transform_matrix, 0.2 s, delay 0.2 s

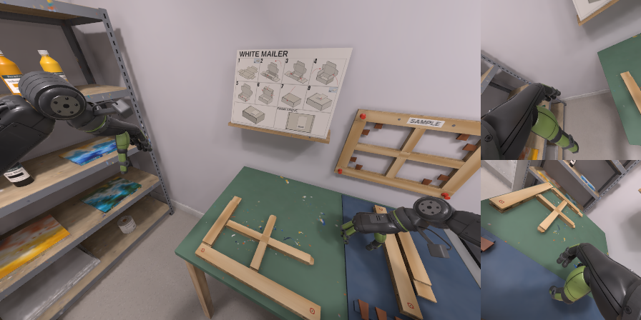R 431 -376 64, 0 0 -100, 40 92 0, 49, tips 15 15 124, 24 79 126, 6 79 125, -10 40 66, -21 39 59. L 502 329 338, 1 0 -100, -100 0 -1, 96, tips 15 12 123, 21 -106 124, 4 -106 125, -13 -107 122, -28 -104 102. Base. Camera 111 4 590, 84 4 -54, 5 -100 0
right matrix: -0.918 0.398 0.003 0.431 0.398 0.918 0.001 -0.376 -0.002 0.002 -1.000 0.064; gripper: 0.049; thumb: 0.015 0.015 0.124; index: 0.024 0.079 0.126; middle: 0.006 0.079 0.125; ring: -0.010 0.040 0.066; little: -0.021 0.039 0.059
left matrix: -0.003 -1.000 0.010 0.502 -1.000 0.003 0.000 0.329 0.000 -0.010 -1.000 0.338; gripper: 0.096; thumb: 0.015 0.012 0.123; index: 0.021 -0.106 0.124; middle: 0.004 -0.106 0.125; ring: -0.013 -0.107 0.122; little: -0.028 -0.104 0.102
base: 0.000 0.000 0.000

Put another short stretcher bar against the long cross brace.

right matrix: -0.918 0.397 0.001 0.416 0.397 0.918 -0.003 -0.476 -0.002 -0.003 -1.000 0.064; thumb: 0.015 0.014 0.124; middle: 0.006 0.078 0.125
left matrix: -0.003 -1.000 0.010 0.502 -1.000 0.003 0.001 0.329 -0.001 -0.010 -1.000 0.338
